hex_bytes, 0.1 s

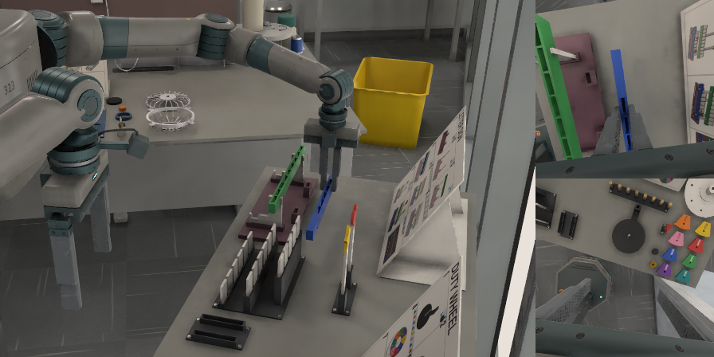R -245 588 841, 0 100 0, -9 0 -100, 128. L 167 834 1574, 0 100 0, 97 0 -25, 16. Base. Camera 921, 1 46 89, 100 -2 0

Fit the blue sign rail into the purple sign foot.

8008008008008008000008137AD6FD800800800FFA800800800
